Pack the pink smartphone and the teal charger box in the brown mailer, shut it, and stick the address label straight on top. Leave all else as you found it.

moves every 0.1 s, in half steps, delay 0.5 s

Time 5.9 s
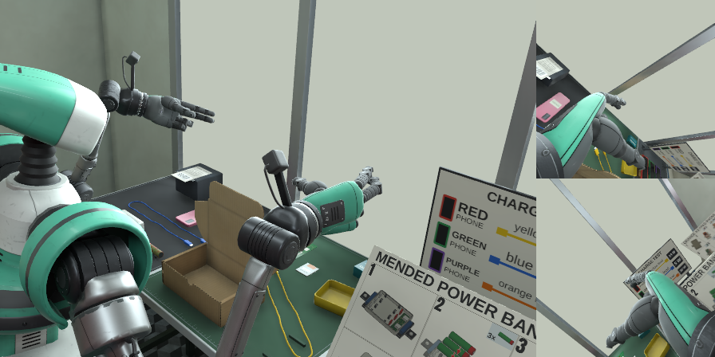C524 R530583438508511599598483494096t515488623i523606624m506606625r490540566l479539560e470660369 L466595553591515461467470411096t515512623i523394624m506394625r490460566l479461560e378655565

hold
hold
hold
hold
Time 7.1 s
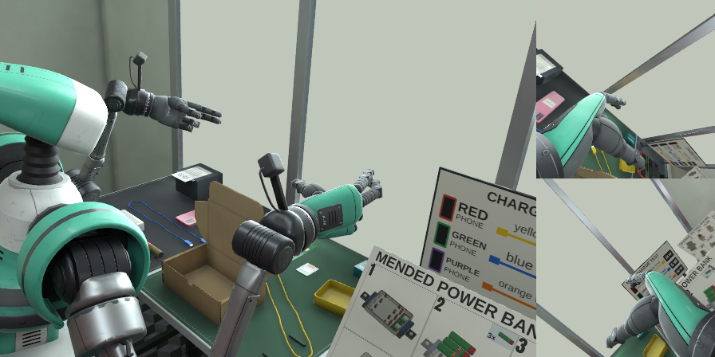C524 R529583437507508599599484494096t515488623i523606624m506606625r490540566l479539560e470660369 L468595552590515460466470411096t515512623i523394624m506394625r490460566l479461560e378655565

R459434545553444541500e529488516
R465430538555440550500e532488519
R477432533556436560500e534486521
R492434529556432571500e534482521
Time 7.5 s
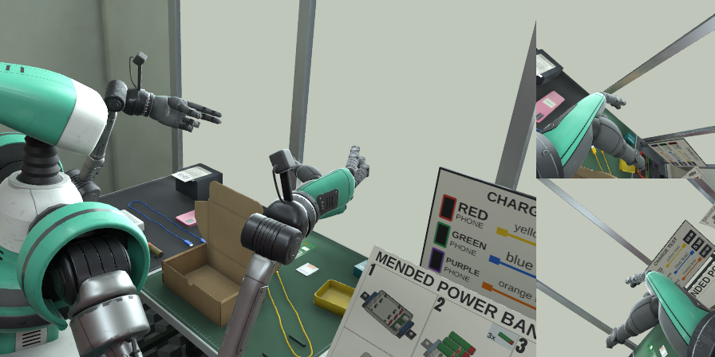C524 R522573447484483597599494515096t515488623i523606624m506606625r490540566l479539560e475659372 L468594552590515460466470411096t515512623i523394624m506394625r490460566l479461560e378655565

R511444528553428580500e534480521
R534458530551428590500e534476521
R559478536546430599500
R578498543542430606500
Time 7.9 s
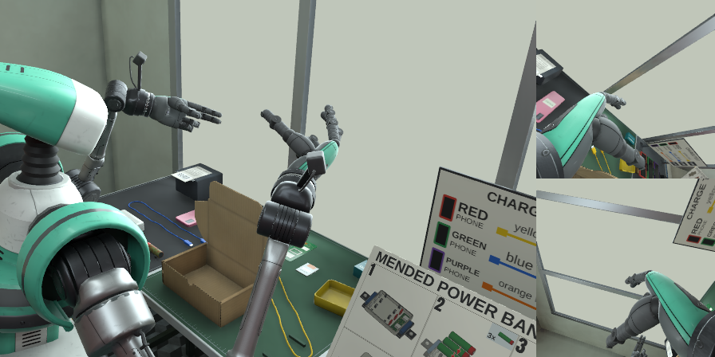C524 R513557456461440569583510555096t515488623i523606624m506606625r490540566l479539560e482655375 L468595552590515460466470411096t515512623i523394624m506394625r490460566l479461560e378655565

R580512542541432610500
R568514532540434608500e524468512
R552518528539438603500
R540528535534442600500
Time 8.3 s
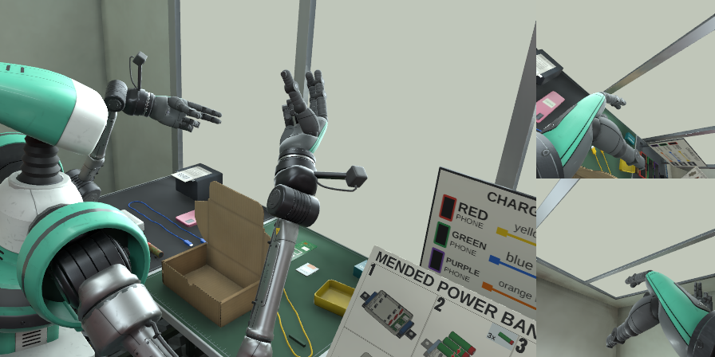C524 R518545460487403522533516593096t515488623i523606624m506606625r490540566l479539560e489650380 L468595552590515460466470411096t515512623i523394624m506394625r490460566l479461560e379655566

R529542545530446599500
R519556553523450599500
R507570560518454598500e515468506
R497584559513460599500e512466501
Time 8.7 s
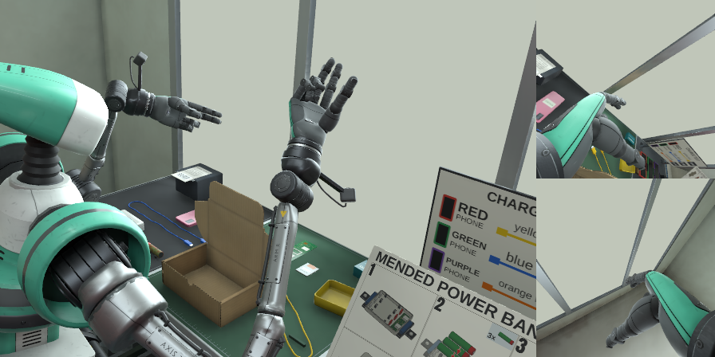C524 R535546467548413503484494598096t515488623i523606624m506606625r490540566l479539560e493646383 L468595552590515460466470411096t515512623i523394624m506394625r490460566l479461560e379655566

R491598556510468602500e512468503
R484608552506476603500e511470505
R475608541501484598500e509472504
R468602529497492590500e508474502
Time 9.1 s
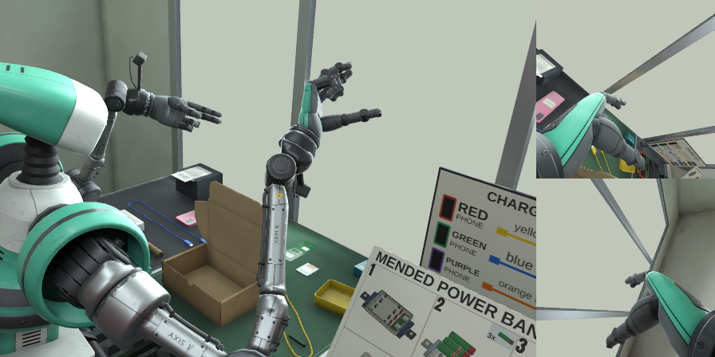C524 R544559478594473521467448579096t515488623i523606624m506606625r490540566l479539560e498639386 L468595552590515460466470411096t515512623i523394624m506394625r490460566l479461560e378655565

R462592517495498581500e506476502
R463578507494502571500e504480501
R465564501492504560500e504482501
R468552498491506549500e505486505
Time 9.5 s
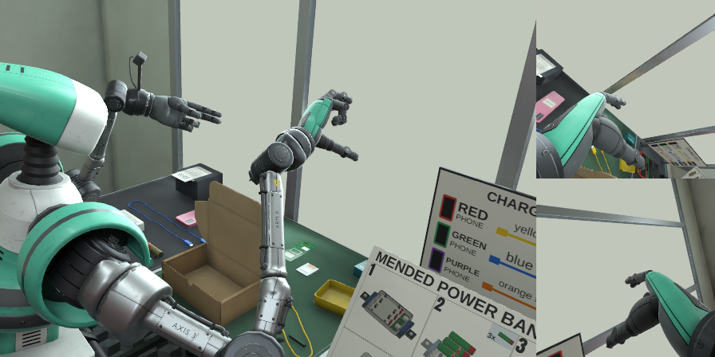C524 R542580489586532540494429570096t515488623i523606624m506606625r490540566l479539560e500635387 L468594552590515460466470411096t515512623i523394624m506394625r490460566l479461560e378655565

R474540495492506539500e503490503 L500500500
R481526495493504527500e502492501
R488516497496502515500e501494502
R494506498498500508500
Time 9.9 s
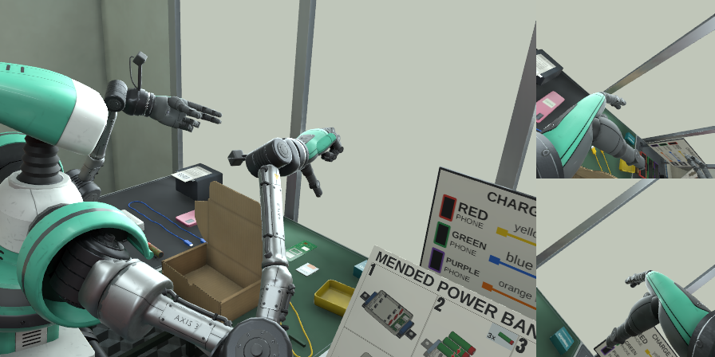C524 R534602494551575541534439571096t515488623i523606624m506606625r490540566l479539560e501630387 L468594552590515460466470411096t515512623i523394624m506394625r490460566l479461560e378655565

hold
hold
R526516513501502504500t500501500i500499500m500499500 L499504502511504505500t500499500
R554536524499504510500t500505502i500494502m500497501l500500499 L499510504524508511500i500501500
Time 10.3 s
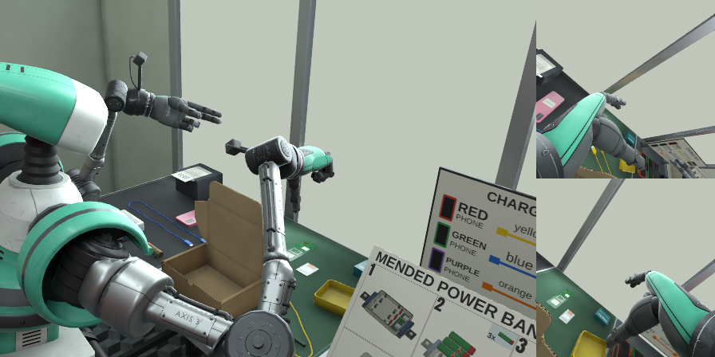C524 R527612493528589535553455572096t515488623i523606624m506606625r490540566l479539560e502627387 L468595552590515460466470411096t515512623i523394624m506394625r490460566l479461560e378655565

R572552532500506515500t500517504i500489503m500491501r500500497l500500498 L500514508531512514500m500501500
R578558535502508515500t500504501i500497501m500496500r499500500l500501500 L500516508533512515500t500499501i501501501m500502500
R578564535502508515500t500501500m500501499r500500501l500500501 L498516508534512513500
R576566533500508515500t500505501i500499500m500499500r500500499l500500499 L497514505534512513500t500498501i500501501m500502500
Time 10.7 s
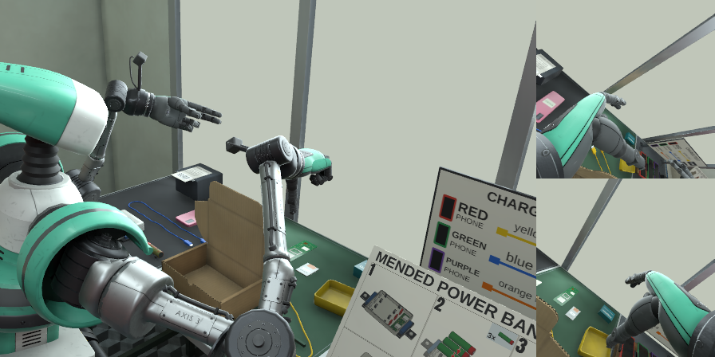C524 R527613493525591534554458573096t515488623i523606624m506606625r490540566l479539560e502627388 L468595552590515460466470411096t515512623i523394624m506394625r490460566l479461560e378655565

R572568532500508515500t500499499i500501499m500498499r500500501l500499500 L498514508533512515500
R570572531502508515500t500502500i501500500m500497500r500500499 L497514512533512515500i500502501m500502500
R569576529503508513500t500514501i500494501m500492500r500500498l501500499 L497516512531512514500
R565580528503508513500t500500499i500497499m500496500r500500501l500501500 L496514514531512514500t500499500i500501500m500502500
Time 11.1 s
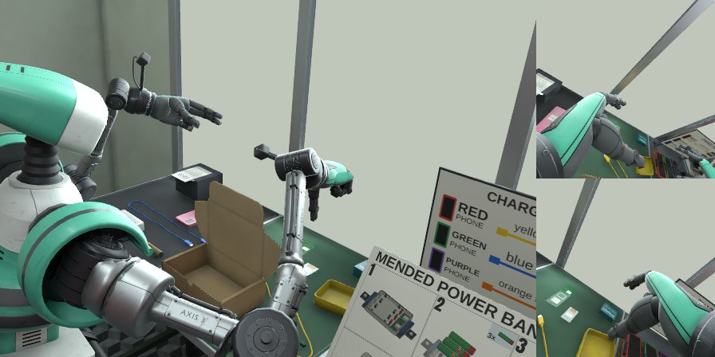C524 R542625500516593533562464570087t515497625i523598626m506600626r490540565l479539559e504633396 L467599554584534458460488409096t515511623i524396625m506395625r490460566l479461560e374651568

R561582527502508515500t500498499m500497500r500500501 L496514514533512515500t500495501m500502500r500500499
R559582526500508515500t500495498i500500499m500498500l500500501 L494514515534512513500t500498500
R558584524501508513500t500501500e499508551 L494512515534512513500
R554582523501508513500t500512501i500493501m500493500r500500498l501500498e498504555 L495512517533512515500i500501500
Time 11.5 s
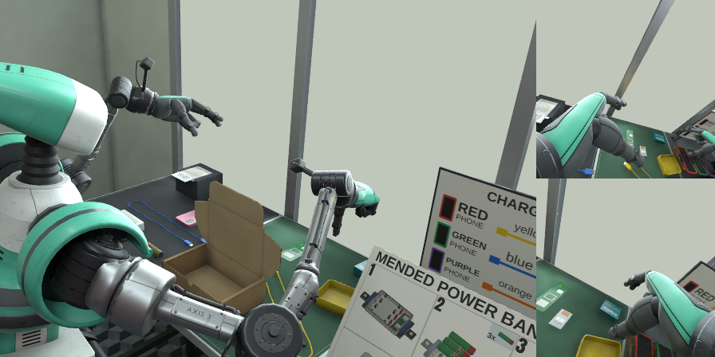C524 R555638506507594533569471567086t515498625i523599626m506599625r490540566l478539559e505637403 L467602555577551461453504412096t515509624i524398625m506397625r490460566l479461560e371649570

R549574519501508513500t500501500i500498500m500498500r500500501l501500500e497502557 L495510519533512515500m500501500
R541560517502506509500t500504500i500498500m500497500r500500501 L495512519531512514500t500499500i500502500m500502500r500500501
R524534511501504504500t501516499i500492500m500491499r500501498l500500499 L494508521532512513500
Rt500500499i500499500m500499500r500501500l500500501 L494508521534512513500t500498500i500501500
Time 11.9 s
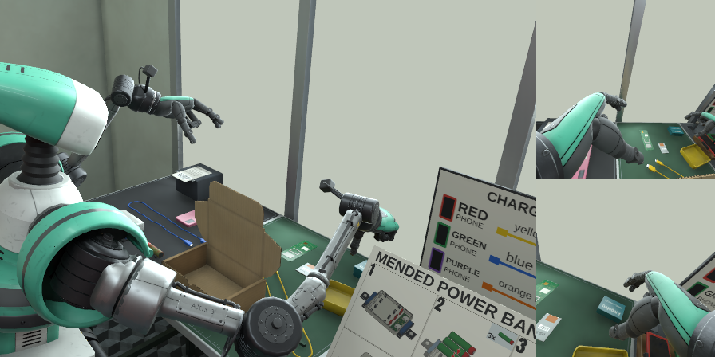C524 R568656512497594534575479563079t515500625i523595625m506594625r490540566l478539559e505641414 L466606559568567469444519419092t515506625i524399626m506399625r490460566l479461560e367645571

R501496498501502498500t500493499m500504500r500500501l500500501 L492508521533512515500t500499500i500501500
R501498498 L492506523533512515500t500499500i500501500m500502500
Rm500503500 L493506525534512513500i500501500
L495506526534512513500t500499500i500501500
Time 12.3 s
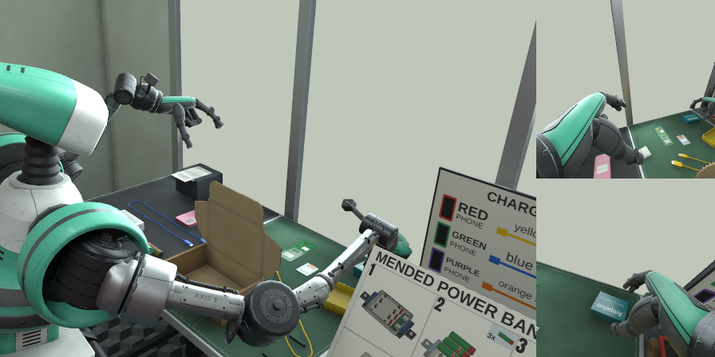C524 R579673516489593534579487559068t515507625i523591626m506589625r490540566l479539559e504641428 L464610564556581483433532433090t515506624i524401626m506400625r490460566l479461560e364641573

L494504523530510512500
L495502519526510511500
L497502512516506508500
hold
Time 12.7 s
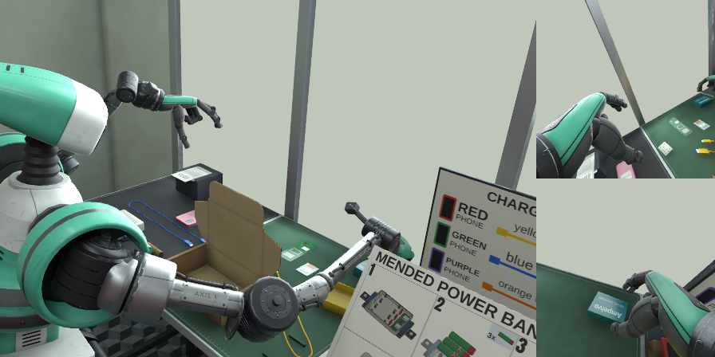C524 R579673516490593535580487558071t515504624i523590626m506590625r490540566l479539560e504641428 L462612570546589500424540449087t515504624i523402626m506402625r490460566l479461560e361638574

hold
hold
R490520514
R482540528
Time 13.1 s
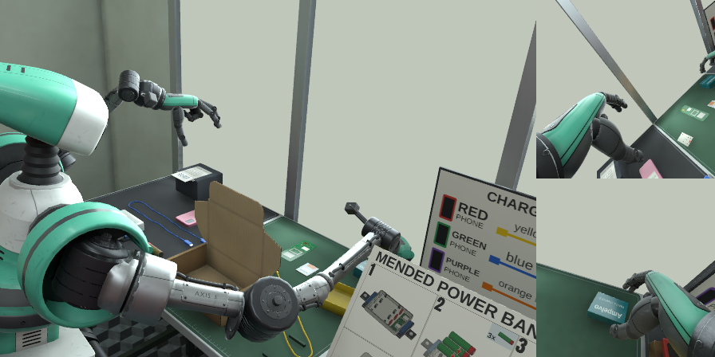C524 R579673516490593535580487558072t515503624i523590626m506590625r490540566l479539560e504641428 L461613575539591516417542464085t515503624i523403626m506403625r490460566l479461560e360635575

R484552529
R492546521
R495530511
hold
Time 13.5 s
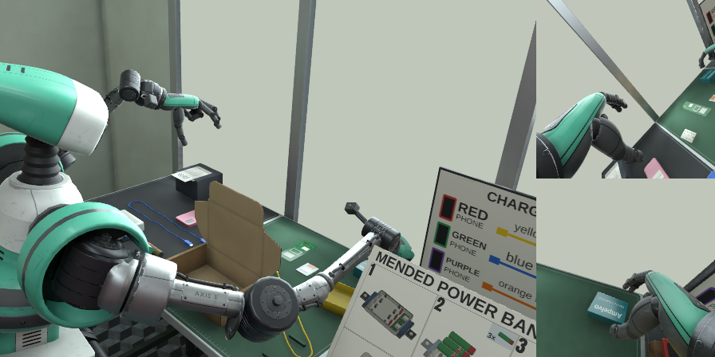C524 R580673517490593535580487558072t515503624i523590626m506590625r490540566l479539560e504641427 L461613575538591517417542464085t515503624i523403626m506403625r490460566l479461560e360635575

hold
hold
Rt500504500i500499500m500497500
Rt500506500i500497500m500495500
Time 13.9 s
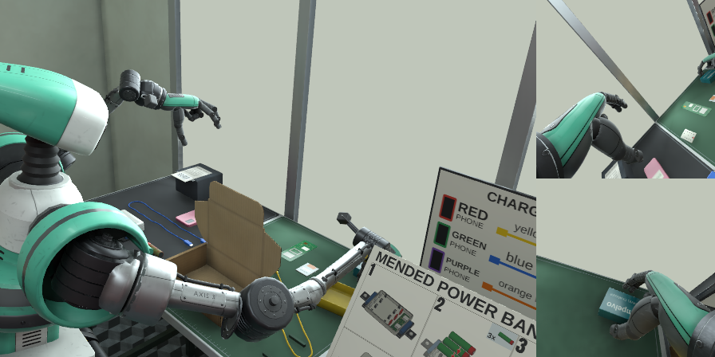C524 R577683522490593535580487559072t515503624i523590626m506590625r490540566l479539560e502644431 L461613575538591517417542464085t515503624i523403626m506403625r490460566l479461560e360635575

Rm500495500
Rt500506500i500497500m500495500
Rt500505500i500496500m500495500
Rt499505500m500495500
Rt499505500i500496500m500495500
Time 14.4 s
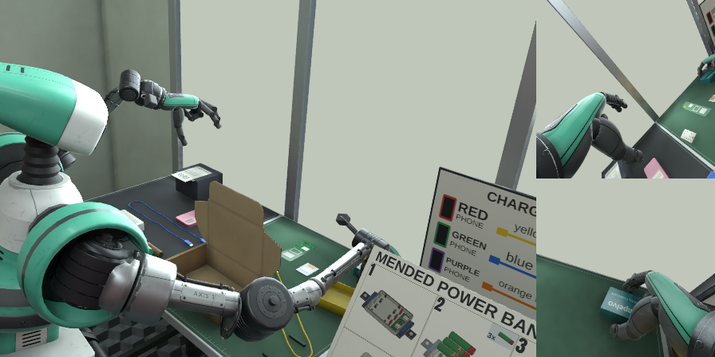C524 R576684522490593535580487559070t515504624i523590626m506589625r490540566l479539560e502645432 L461613575538591517417542464085t515503624i523403626m506403625r490460566l479461560e360635575

Rt499505500i500496500m500495500
Rt500504500i500496500m500495500
Rt500504500i500496500m500495500
Rt500499500i500495500m501500500
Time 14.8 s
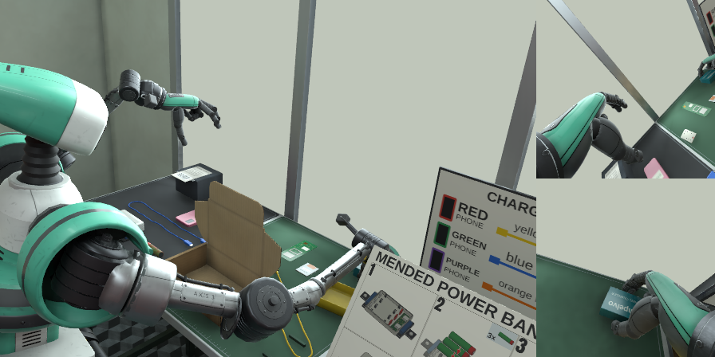C524 R576684522490593535580487558058t516510624i523585626m506582625r490540566l479539560e502645432 L461613575538591517417542464085t515503624i523403626m506403625r490460566l479461560e360635575

Ri500495500
Ri500494500
Rt500502500i500499500m500499500
Rt500508499i500498499m499496499r500500499l500500499
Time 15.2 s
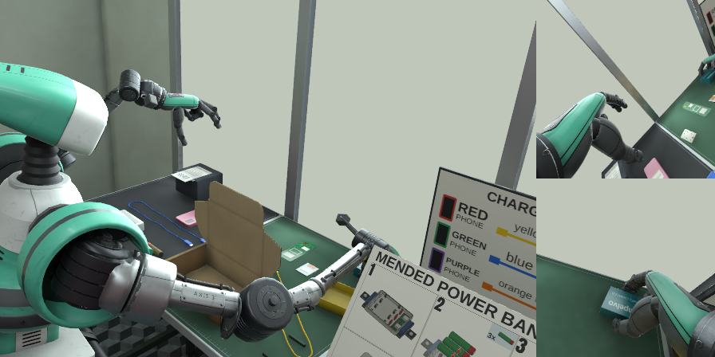C524 R576684522490593535580487558050t515514624i523580626m506577626r490540566l479539560e502645432 L461613575538591517417542464085t515503624i523403626m506403625r490460566l479461560e360635575

Rt501514499i500496499m499494499r500500497l500500497
Rt501516498i499493499m500493498l501500497
Rt501514498r500500497
Rt501515498i499491499m500491498r500500497l501501497
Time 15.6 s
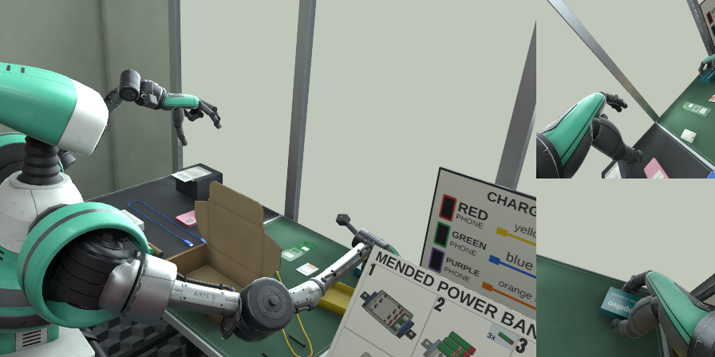C524 R577684522490593535580487558049t515513624i524576626m507577626r490540566l479539560e502645432 L461613575538591517417542464085t515503624i523403626m506403625r490460566l479461560e360635575

Rr500500497
Rr500500497l500500498
R500498500m500492498r500500497l500500498 L500502500500502500500
R500490500 L498518508501512502500
R500476500r500501497l500501498 L498536516502522507500
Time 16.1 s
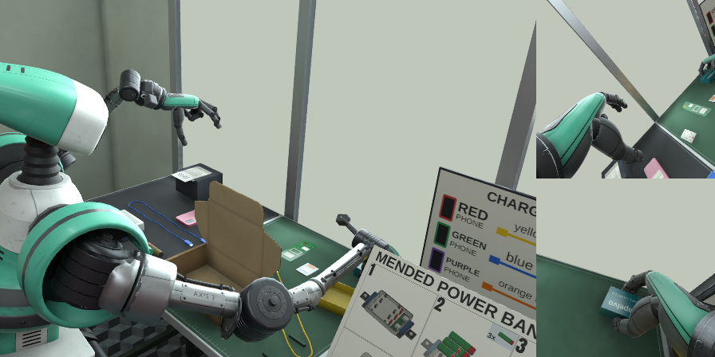C524 R577684522490593535580487558045t515515624i523576625m507576625r490540563l479539557e502645432 L461613575538591517417542464085t515503624i523403626m506403625r490460566l479461560e360635575

R500460500 L499550520501528511500
R498446499 L500556523501532511500
R495426497t500515498i500493499r499501499l500501499 L500558525503534513500
R487410493 L498558524503534513500
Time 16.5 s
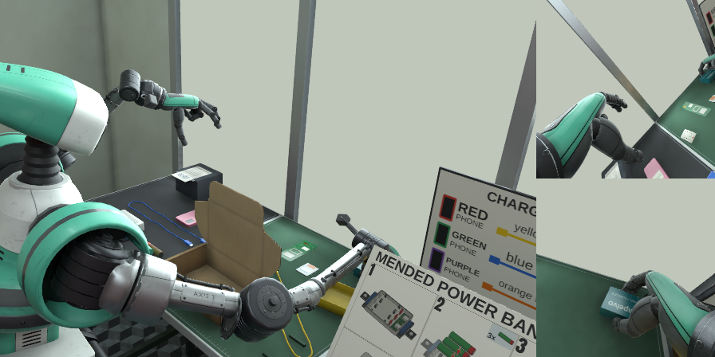C524 R577684522490593535580487558045t515515624i523575626m507575625r490540559l479540553e502645432 L461614575539591516416542466085t515503624i523403626m506403625r490460566l479461560e359636574

R468410479502500499500 L498558522503534511500
R445420467502502499500r500502499e508494430 L498558522503534511500
R434426460e506494423 L499558520503534513500
R430428459502500499500 L501558521503534513500
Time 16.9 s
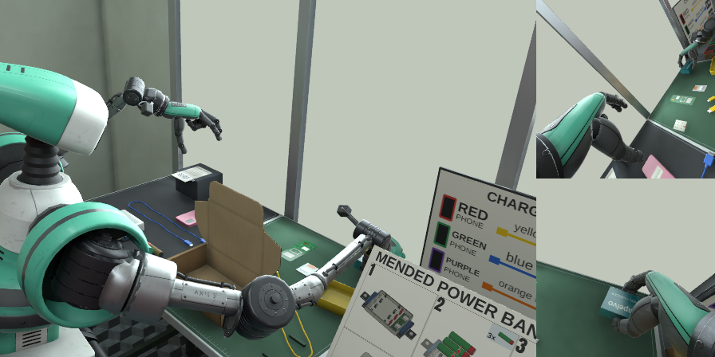C524 R576676522490593535580487558045t515515624i523575626m507575625r491541557l479541552e503643431 L461623579535593511409536482085t515503624i523403626m506403625r490460566l479461560e355638573

R430432459 L500560523503534513500
R430430459500500500500 L500556523503532511500
R430428459500500500500 L500558523503532511500
R429428456502500499500 L500558523503534513500
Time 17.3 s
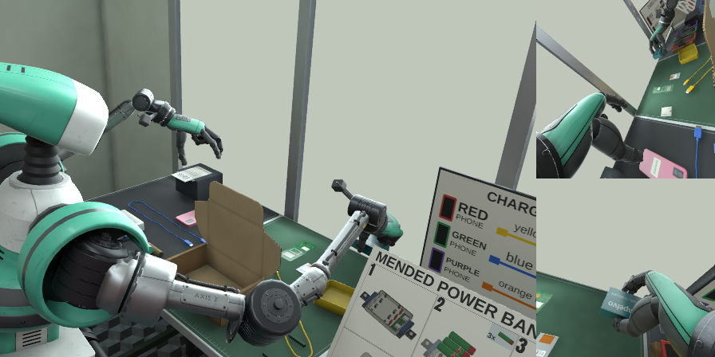C524 R570658518492593536581485557045t515515624i524575626m507575625r490542556l478542551e505640422 L461636584528596505404528507085t515503624i523403626m506403625r490460566l479461560e355641572

R431428457t502516498 L500556523503534513500
R430428459502500501500 L501558521503534513500
R432428459 L501558521503534513500
R432430459501500498500e497468470 L499556520503532511500
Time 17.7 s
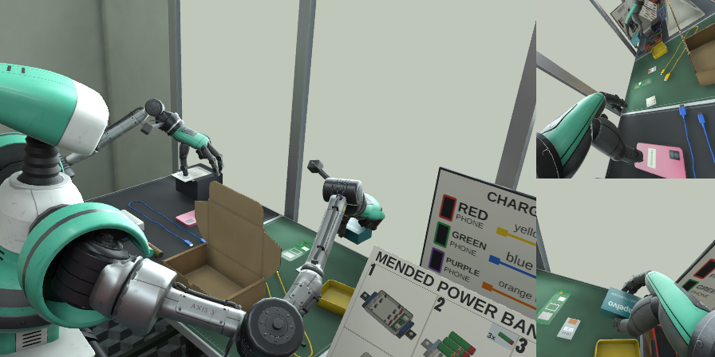C524 R555643510494593537581483556045t515515624i524575626m507575625r490543556l478542551e505638408 L460649589520598500407518531085t515503624i523403626m506403625r490460566l479461560e360644572

R439436463501500498500 L499550518503528511500
R450446470 L500542516504524509500
R471470484 L500524508503514505500
R491490496 L501508502
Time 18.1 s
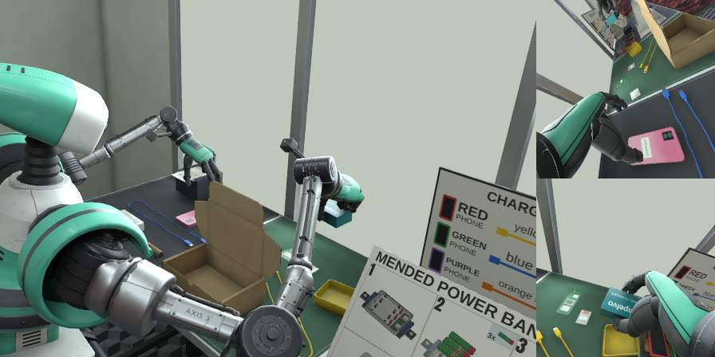C524 R539626500496592539581480555045t515515624i524575626m507575625r490543556l478542551e504633397 L460663594509600498418508557085t515503624i523403626m506403625r490460566l479461560e372644572

R501498498500500500500
hold
hold
R498498499
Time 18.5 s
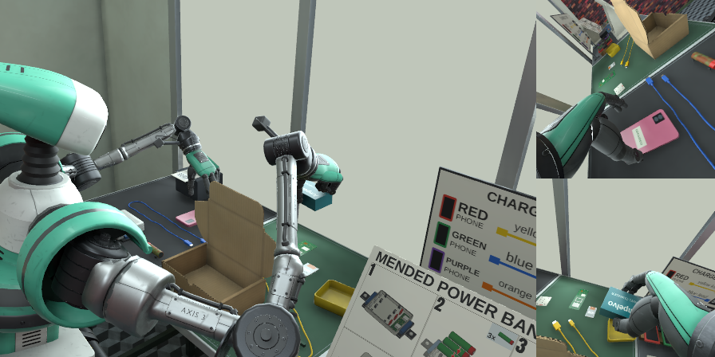C524 R528614493498592540581478554045t515515624i524575626m507575625r490543556l478542551e504628393 L460672598502600499430502571085t515503624i523403626m506403625r490460566l479461560e379643571

hold
L494508500
L488524499
L488536497
